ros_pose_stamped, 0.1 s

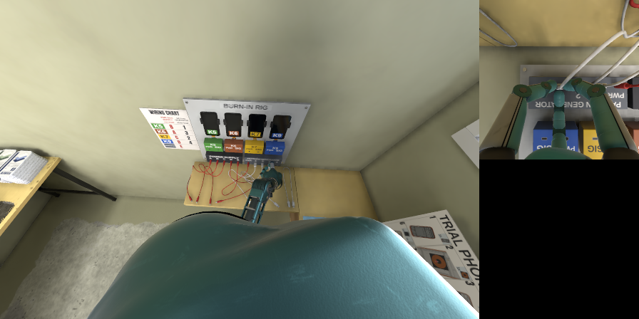R 384 -387 108, 72 -48 -50, 69 59 43, 10, tips 0 -13 153, 13 8 152, -9 5 149. Base. Head -30 57. Camera 90 -34 855, 47 -27 -84, -49 -87 0
pose: {position: {x: 0.3836, y: -0.3867, z: 0.1083}, orientation: {x: 0.454, y: 0.738, z: -0.016, w: 0.499}}
gripper: {position: 0.0098}
thumb: {thumb_x: 0.0000, thumb_y: -0.0134, thumb_z: 0.1527}
index: {index_x: 0.0133, index_y: 0.0077, index_z: 0.1521}
middle: {middle_x: -0.0093, middle_y: 0.0054, middle_z: 0.1492}
base: {forward: 0.0000, left: 0.0000, turn_left: 0.000}
head: {pan: -0.516, tilt: 1.001}

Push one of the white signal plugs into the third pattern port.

pose: {position: {x: 0.3866, y: -0.3885, z: 0.1087}, orientation: {x: 0.454, y: 0.738, z: -0.016, w: 0.499}}
gripper: {position: 0.0024}
thumb: {thumb_x: 0.0000, thumb_y: 0.0092, thumb_z: 0.1391}
index: {index_x: -0.0137, index_y: -0.0083, index_z: 0.1331}
middle: {middle_x: 0.0091, middle_y: -0.0054, middle_z: 0.1355}
base: {forward: 0.0001, left: 0.0000, turn_left: 0.000}
